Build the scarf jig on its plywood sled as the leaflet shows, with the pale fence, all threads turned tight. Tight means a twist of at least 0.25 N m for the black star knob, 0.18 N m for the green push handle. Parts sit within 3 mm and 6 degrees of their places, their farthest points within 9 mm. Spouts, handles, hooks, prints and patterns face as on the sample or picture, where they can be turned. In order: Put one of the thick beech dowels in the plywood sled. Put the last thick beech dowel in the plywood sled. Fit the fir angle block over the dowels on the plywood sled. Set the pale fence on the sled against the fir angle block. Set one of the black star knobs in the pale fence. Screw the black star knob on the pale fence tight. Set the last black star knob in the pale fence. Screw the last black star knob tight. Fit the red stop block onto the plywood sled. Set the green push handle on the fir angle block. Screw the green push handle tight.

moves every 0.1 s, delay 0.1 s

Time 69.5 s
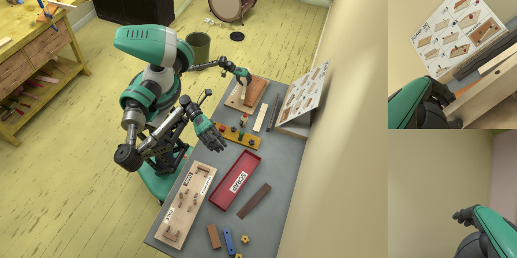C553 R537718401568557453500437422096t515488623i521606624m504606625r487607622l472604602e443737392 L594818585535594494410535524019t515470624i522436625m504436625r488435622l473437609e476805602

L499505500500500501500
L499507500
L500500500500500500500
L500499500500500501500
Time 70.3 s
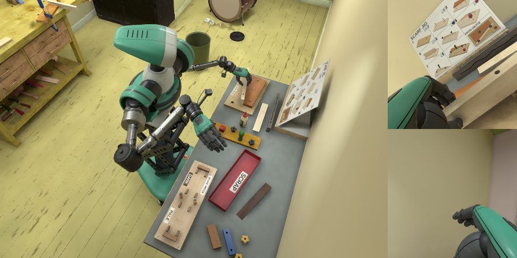C553 R537718401568557453500437422096t515488623i521606624m504606625r487607622l472604602e443737392 L594819585534594494409535524019t516470624i522436625m504436625r488435622l473437609e476805602

hold
L500498501
L500497501
L500498500
L499502500
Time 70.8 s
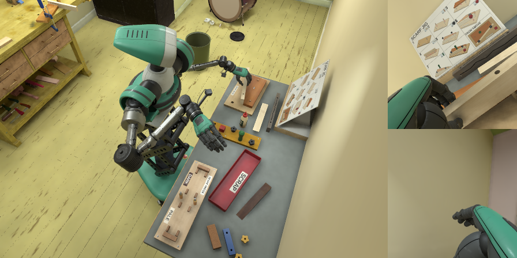C553 R537718401568557454500437422096t515488623i521606624m504606625r487607622l472604602e443737392 L594818585534594494409535524019t516470624i522436625m504436625r488435622l473437609e476805603

L499505500
L499506500500500501500
L499506500
L500507501500500501500t500481494i499511497m500507498l499502500
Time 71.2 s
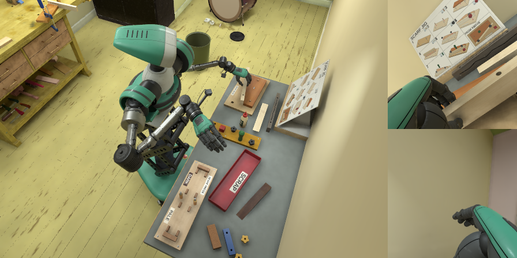C553 R537718401568557454500437422096t515488623i521606624m504606625r487607622l472604602e443737392 L594819585534594494409535524019t515470624i522436625m504436625r488435622l473437609e476805602

L499508501
L500499501500500500500
L500499501499500501500
hold
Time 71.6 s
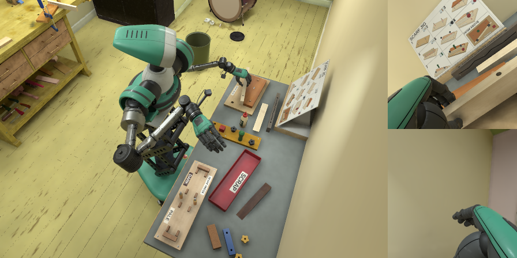C553 R537718401568557454500437422096t515488623i521606624m504606625r487607622l472604602e443737392 L594820584535594495410535525019t515470624i521436626m504436625r488435622l473438609e475805602

hold
hold
hold
L500500501t501480493m500505498
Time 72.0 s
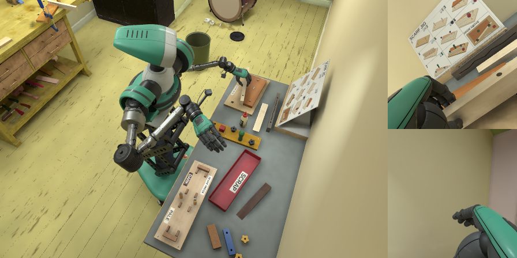C553 R537718401568557454500437422096t515488623i521606624m504606625r487607622l472604602e443737392 L594820585534594495410535525019t515471624i521437625m504437625r488436621l473438609e476805603

L500498501497500501500
L500496502496500502500
L500494502495500501500
L500496501496500501500
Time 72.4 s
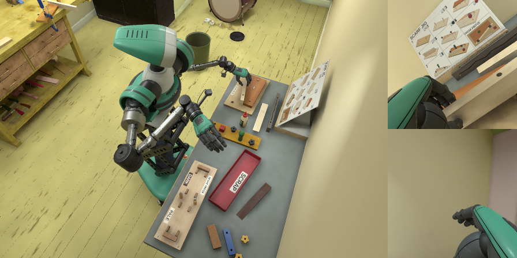C553 R537718401568557454500437422096t515488623i521606624m504606625r487607622l472604602e443737392 L594819585533594493409534524019t515471624i521437626m504437625r488436621l473438609e476804603

L500501500
L500505500499500501500
L500506500499500502500
L499507500
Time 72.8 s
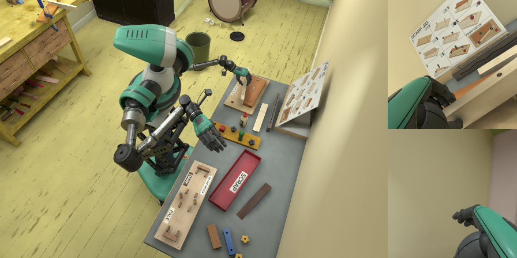C553 R537718401568557454500437422096t515488623i521606624m504606625r487607622l472604602e443737392 L594818585533594490409534523019t515471624i521437626m504437625r488436621l473438609e476804603

L499508501l498501501
L499509501499499501500
L500499501499499501500
hold
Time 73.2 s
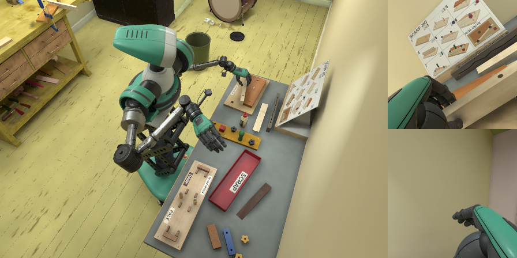C553 R537718401568557454500437422096t515488623i521606624m504606625r487607622l472604602e443737392 L594820585533594491409534524019t515471624i521436626m504436626r488435622l473437610e476804603

hold
hold
hold
hold
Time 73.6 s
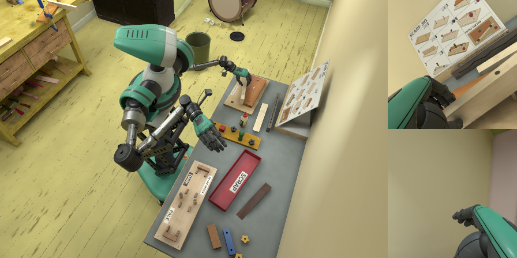C553 R538718401568557453500437422096t515488623i521606624m504606625r487607622l472604602e443737392 L594820585532594491408533523019t515471624i521437626m504437625r488435622l472438610e477804603

L499497500
L499495499501500498500
L498494499502501497500
L498497499
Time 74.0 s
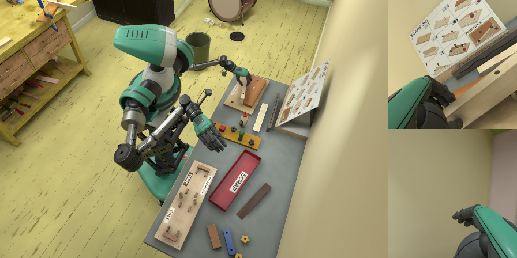C553 R537718401568557453500437422096t515488623i521606624m504606625r487607622l472604602e443737392 L594819585533594491409534523019t515470624i521437626m504437625r488436622l472438610e476804603

L499501499501500500500
L500504500
L500505500
L499506500
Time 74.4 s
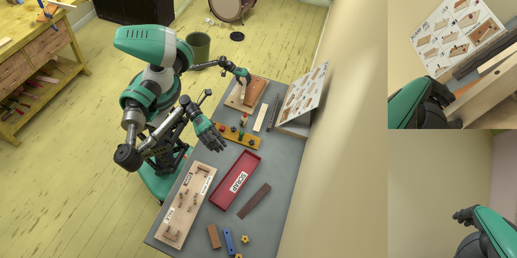C553 R537718401568557453500437422096t515488623i521606624m504606625r487607622l472604602e443737392 L594819585534594492409535524019t515470624i521437626m504437625r488436622l472438610e476804603

L499506500
L500505500
L500505500l501501499
L500505500
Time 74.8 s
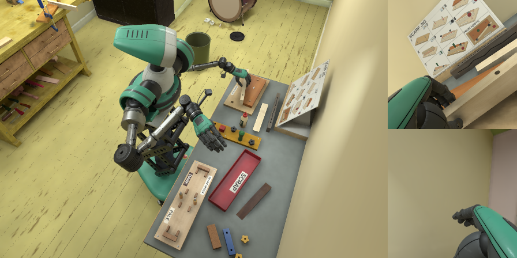C553 R537718401568557453500437422096t515488623i521606624m504606625r487607622l472604602e443737392 L593822585534594492409535524019t515470624i521437626m504437625r488436622l472438610e475805603

L499505500
L500505500
L500505500
L500505500500500499500
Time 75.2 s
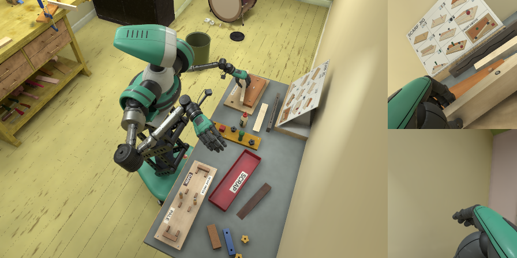C553 R537718401568557453500437422096t515488623i521606624m504606625r487607622l472604602e443737392 L593824585533594492409534524019t515470624i521437626m504437625r488436621l472439609e474805602

L499503500
hold
L500500500
L500500500
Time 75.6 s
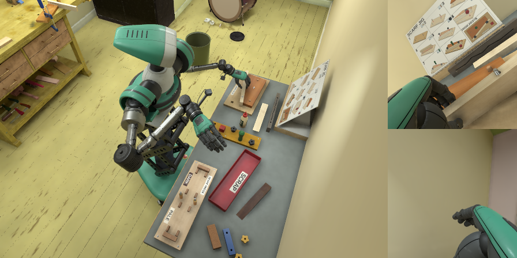C553 R537718401568557453500437422096t515488623i521606624m504606625r487607622l472604602e443737392 L594826585534594492410535524019t515471624i521437626m504437625r488436621l472438609e474805602

Lt501484495i500508497r500502499
L500499500t500494498i500503499m500502499r500501500l500500501
L499498500499500500500t500501500i500499500m500499500r500499500l500499500
Lt500501500i500499500
L500499500499500500500t500501500i500498500m500498500r500498500l500497500
L500499500t500502500i500498500m500498500r500497500l500497500
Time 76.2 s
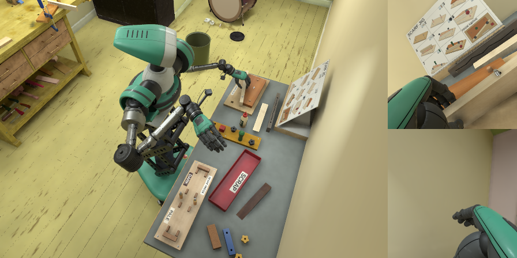C553 R537718401568557453500437422096t515488623i521606624m504606625r487607622l472604602e443737392 L593825585534594492410535524023t515473624i521435626m504435626r487435622l473438609e474805602

Lt500505500i500495500m500495500r500495500l500493500
Lt500506500i500494500m500493500r500494500l500490500
R500496500e500498500 L500496500t500504500m500495500l500491500e500495503
R499489501e501494501 L500489500e500488506
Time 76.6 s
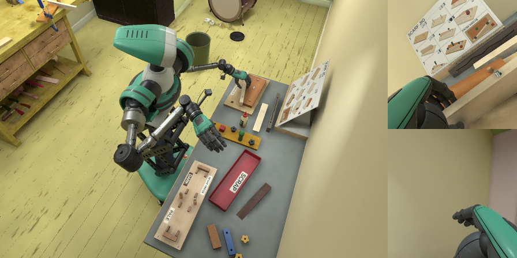C553 R537718401568557454500437422096t515488623i521606624m504606625r487607622l472604602e443737392 L593825585534594491410535524034t515478624i521429626m504429626r487429622l473429610e474805602

R499481501e501487501 L500482500e500480507
R499476500e501482502 L500477500e500475508
R499472500e502479502 L500472500e501473508
R500476500e501480502 L499475500e500475506
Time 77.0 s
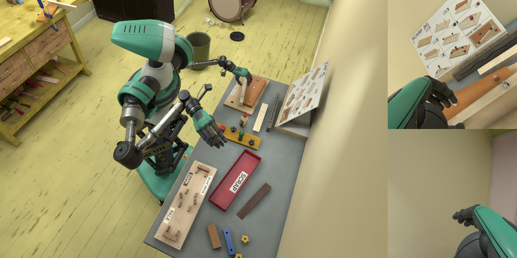C553 R537709401568557454500437422096t515488623i521606624m504606625r487607622l472604602e444733393 L594817585534593491410536524036t515479624i521428626m504428626r487427622l473425610e474798605

R501479500e500481501 L500479500e500477504
R501481500e499481501 L500481500e500478503
R500480500e499481501 L500480500e500477503
R500480500e499481501 L500479500e500476503
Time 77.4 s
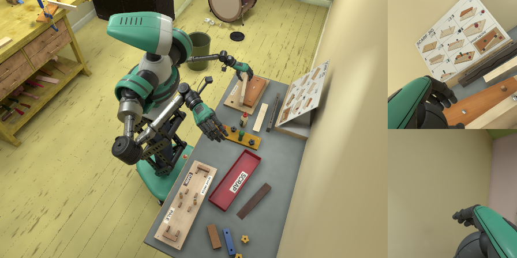C553 R537700401568557453500437422096t515488623i521606624m504606625r487607622l472604602e444724393 L593807585534594491410535524036t515479624i521428626m504428626r487427622l473425610e474788607

R500479500e499480501 L500479500e500475503
R501479500e500479501 L500479500e500475504
R501480500e500480501 L500480500e500476504
R501482500e500482500 L500481500e500477504
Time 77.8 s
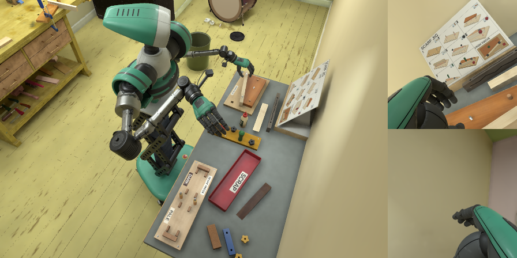C553 R537691401568557454500437422096t515488623i521606624m504606625r487607622l472604602e444716394 L593798585534594491410535524036t515479624i521428626m504428626r487427622l473425610e474777608

R500485500e498483500 L500485500e499478503
R500491500e498489500 L500492500e499483503
hold
hold
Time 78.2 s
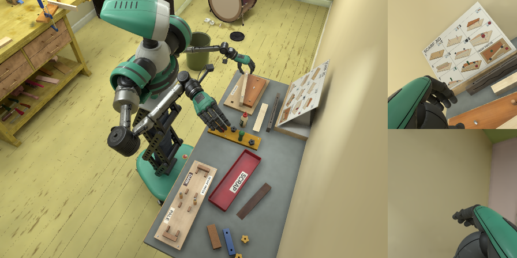C553 R537686401568557454500437422096t515488623i521606624m504606625r487607622l472604602e444709394 L593793585534594491410535524036t515479624i521428626m504428626r487427622l473425610e474768610

hold
hold
hold
L500498500t500501500i500498500
Lt500508502i500490502m500494501r500505498l500501499
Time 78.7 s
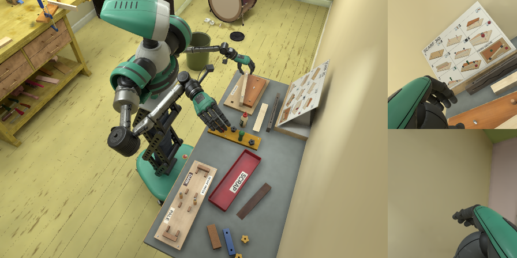C553 R537686401568557454500437422096t515488623i521606624m504606625r487607622l472604602e444709394 L593793585534594491410535524036t515479624i521428626m504428626r487427622l473425610e474768610

Lt500520502i501478502m501483502r501519486l503515496
Lt500528499i502475499m502473500r502530467l506530482
Lt500524496i502478496m502473498r502526454l506533460
Lr501511462l503520460
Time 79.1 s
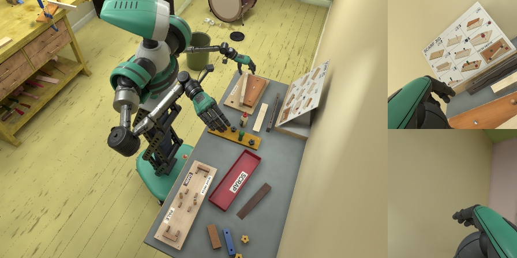C553 R537686401568557453500437422096t515488623i521606624m504606625r487607622l472604602e444709394 L593793585534594491410535524074t515498626i522406628m505411627r488449605l477443603e474768610

Lt500507498m501492499l500503474
Lr500499493
Lt500501500l500499495
Lr501500499l501500498
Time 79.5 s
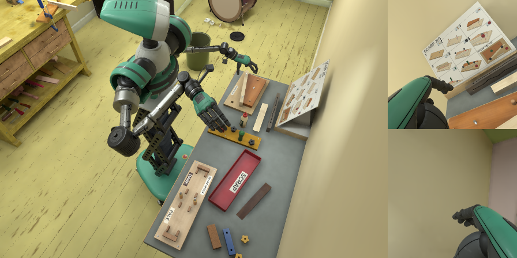C553 R537686401568557453500437422096t515488623i521606624m504606625r487607622l472604602e444709394 L593793585534594491410535524096t515513623i523396625m506393625r490460567l478461562e474768610

Ll501500498
L499499499t500492502i500502501m500502500
L497499489500499501500t500487502i500508501m500508500
L494498477500498503500t500484501i500511500m500512500
L490496464500497504500t500488500i500510499m500512500
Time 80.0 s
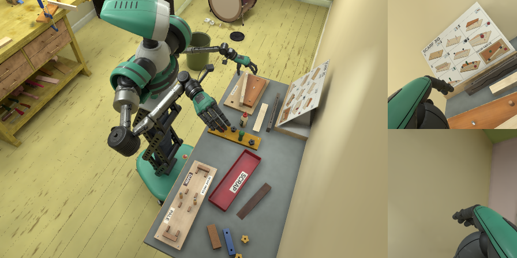C553 R537686401568557453500437422096t515488623i521606624m504606625r487607622l472604602e444709394 L593793582533594491409534523087t515503625i523402626m506399625r491460567l479461560e473769609

L487495453500496504500t500490499i500509499m500512500
L485495447500495505500t500488500i501512500m500512500
L485495446500495505500t500491500i501513500m500512500
L486495445501496505500i500506500m500511500e509512471
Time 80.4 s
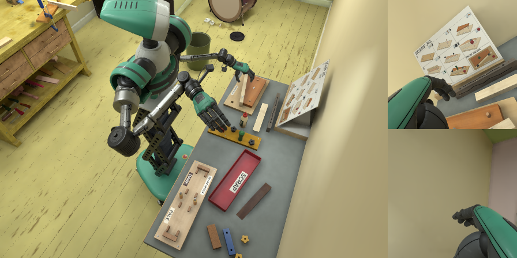C553 R537686401567557453500437422096t515488623i521606624m504606625r487607622l472604602e444709394 L587791562528596493406528517057t515488624i524417625m506415625r491460567l479461560e474775598

L486495445501496505500t500497500i500504500m500505500e514509478
L485496446500495505500t500499500m500500499l500500499e518507482
L485498446500495505500t500493499i500505500m500502499r500500498l500500498e521506483
L485499446500495505500t500501500i499500500m500501500r499500500l500500499e527504484
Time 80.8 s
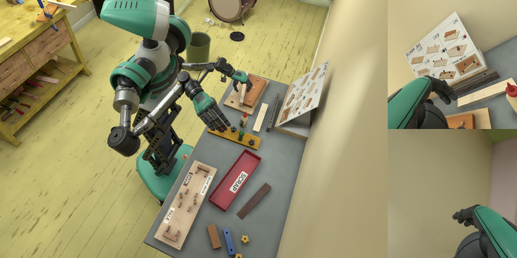C553 R537686401567557453500437422096t515488623i521606624m504606625r487607622l472604602e444709394 L581790539521598495403522511047t515484624i524423625m506421625r491460566l479461560e480779588

L486500446500495505500t500494500i499503500m500504500r500500499e530502482
L486503446500495506500t500502500i500499500m500500501r500500501l500500501e530502478
L486505446500495506500e532500476
L486512449500495506500t500503500e534497479
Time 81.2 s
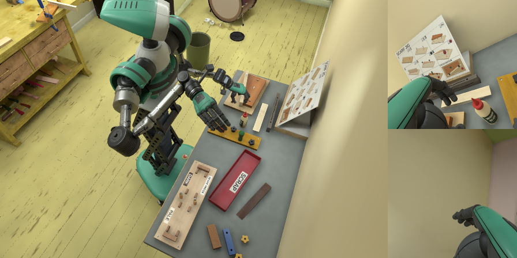C553 R537686401568557453500437422096t515488623i521606624m504606625r487607622l472604602e444709394 L575790519515599497401515504041t515480624i523425625m506424625r490460566l479461559e491781580

L488519454500495506500e532495482
L491530466500495506500e519496486
L494538479500495506500e512497493
L497543490499496505500e505498500
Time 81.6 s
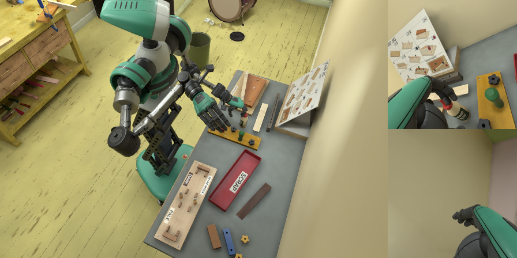C553 R537686401567557453500437422096t515488623i521606624m504606625r487607622l472604602e444709394 L570800499506600499400506495045t515483624i524423625m506423626r490460566l478461560e503779572

L500545498499496504500e499500501
L501540500500497503500
R500500500 L500531500500498503500
L499518500
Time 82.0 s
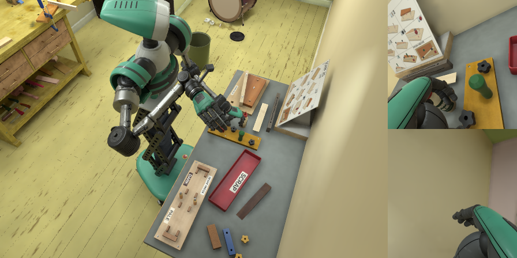C553 R537686401568557453500437422096t515488623i521606624m504606625r487607622l472604602e444709394 L570818498500600499400500490045t515483624i524423625m506423626r490460566l478461560e504779571

hold
hold
hold
L501506501
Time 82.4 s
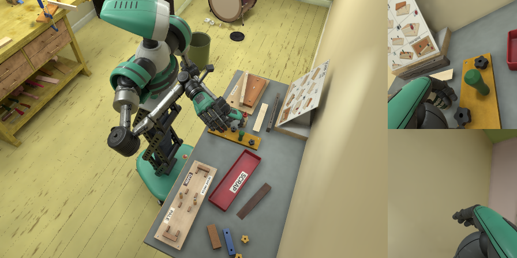C553 R537686401568557453500437422096t515488623i521606624m504606625r487607622l472604602e444709394 L569821498499600499401499490045t515483624i524423625m506423626r490460566l478461560e503779571

L501514500
L500517500
L499515500
L499509500
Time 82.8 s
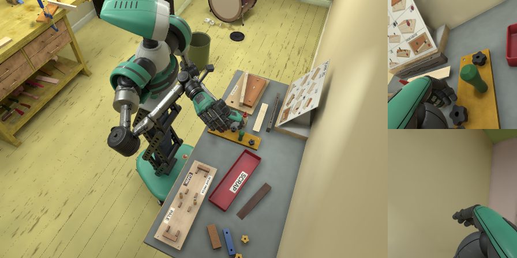C553 R537686401567557453500437422096t515488623i521606624m504606625r487607622l472604602e444709394 L569826498499600499401499490045t515483624i524423625m506423626r490460566l478461560e502780571

L500503500
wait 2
Lt500494500i500505500m500506500
Lt500489500i500511500m500512500
Lt500488500i500512500m500513500
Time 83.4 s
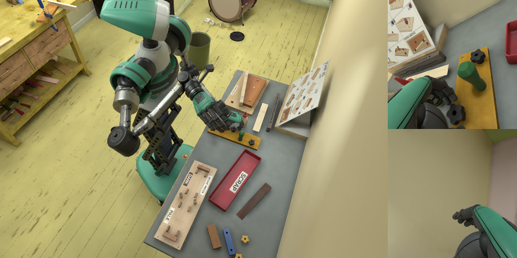C553 R537686401568557453500437422096t515488623i521606624m504606625r487607622l472604602e444709394 L569828498499600499401499490045t515483624i524424625m506423626r490460566l478461560e502780571

Lt500499500i500502500m500501499
Lt500496498m500501498r500500499l501500499
Lt501490498i499501499m500502498r500500497l501500497
Lt501489498i499504499m500505499
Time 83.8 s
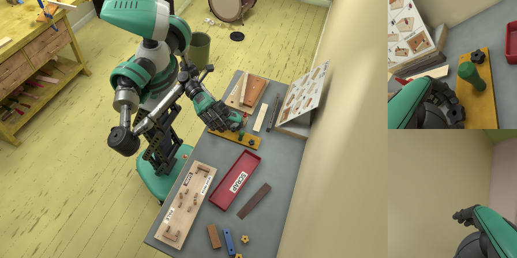C553 R537686401568557453500437422096t515488623i521606624m504606625r487607622l472604602e444709394 L569828498500600499401499490031t515477625i524431626m506431626r490460566l478461560e502780571

Lr500500497l500500497
Lt501490498i500506499m500507498r500500497l500500498
Lr500500497l500500498
Lt500490498r500500497l501499498
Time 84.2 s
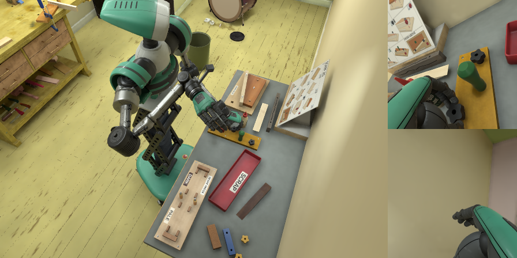C553 R537686401568557453500437422096t515488623i521606624m504606625r487607622l472604602e444709394 L569828498499600499401499490029t515475624i524431625m506431625r490460562l479461556e502780571

hold
Lr500499497l500499498
hold
hold
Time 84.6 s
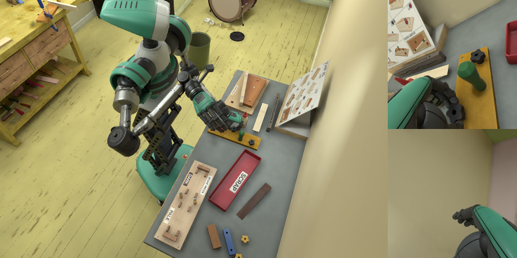C553 R537686401568557453500437422096t515488623i521606624m504606625r487607622l472604602e444709394 L569828498499600499401499490029t515475624i524432625m507431625r491460559l479459553e502780571

L500490500t501489498r499499498l500499498
L500479501500498500500e504499501
L497474507500492500500e504499503
L491475515500486500500r500498499e498500505
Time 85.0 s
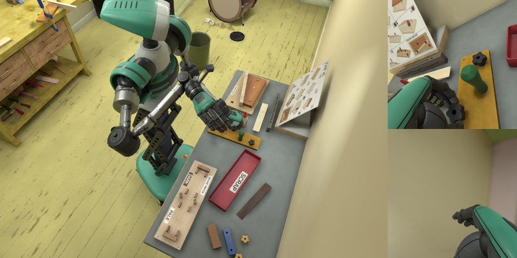C553 R537686401568557453500437422096t515488623i521606624m504606625r487607622l472604602e444709394 L569824498500600499401499489029t515475624i524432625m507431625r490458557l478458551e503779571

L484482528500483500500
L479490538500482500500
L476495544500481500500
L476495545500481500500
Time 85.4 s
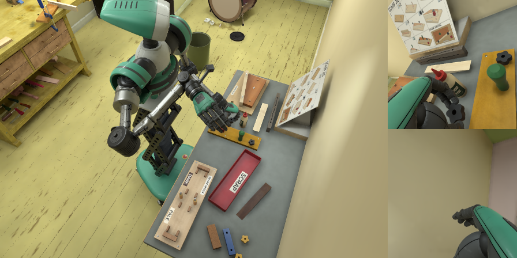C553 R538686401568557454500437422096t515488623i521606624m504606625r487607622l472604602e444709394 L564816508500600498406499467029t515475624i524432625m507431625r490457556l478458551e498780575

L478495544500481500500
L481495542500481500500
L487495540501481500500e483498516
L493495537501481500500e487499510
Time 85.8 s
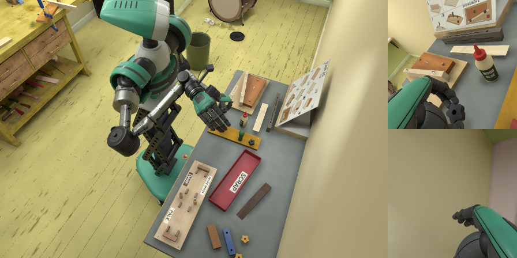C553 R537686401568557453500437422096t515488623i521606624m504606625r487607622l472604602e444709394 L555814524501600497416499446029t515475624i524432625m507431625r490457556l478458551e487780584

L501495534500481500500e483501498
L508495532500481500500e485503490
L516494529501481500500
L524494526501481500500
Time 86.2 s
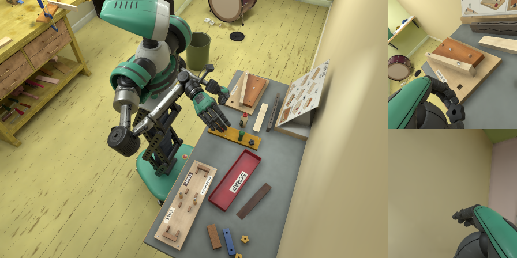C553 R537686401568557453500437422096t515488623i521606624m504606625r487607622l472604602e444709394 L554811541502600497437499423029t515475624i524432625m507431625r490457556l478458551e481780585

L533494522500481500500
L540494520500481499500
L544494517500482499500
L546494517500482500500
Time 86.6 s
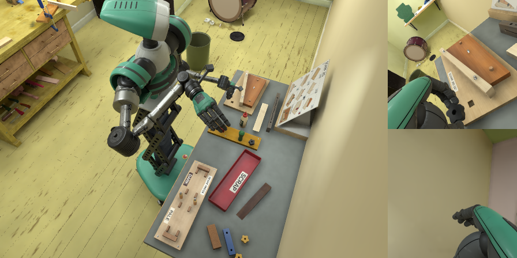C553 R537686401568557453500437422096t515488623i521606624m504606625r487607622l472604602e444709394 L567809551503600498460499408029t515475624i524432625m507431625r490457556l478458551e489781577

L545495515500482500500
L540497514500483499500
L525507509500487499500
L511515504500492499500
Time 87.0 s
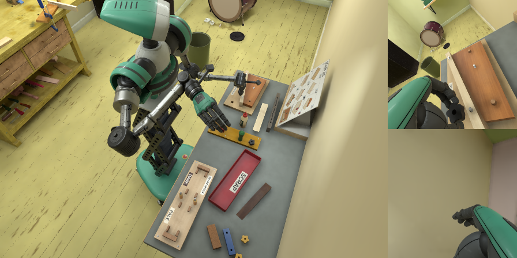C553 R537686401568557453500437422096t515488623i521606624m504606625r487607622l472604602e444709394 L585808557503600499485499401029t515475624i524432625m507431625r490457556l478458551e505779569

L502513501500496499500
hold
Lt502489497
hold
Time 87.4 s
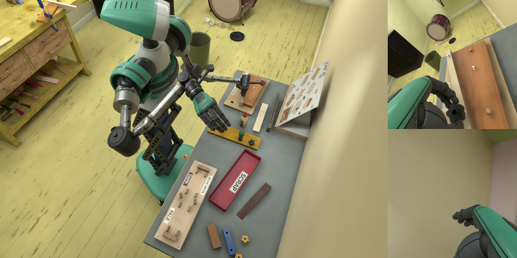C553 R537686401568557453500437422096t515488623i521606624m504606625r487607622l472604602e444709394 L588812558504600499493499400029t515475624i524432625m507431625r490457556l478458551e507778566

L500500500
L500502501
L499504501
L499504501500500499500
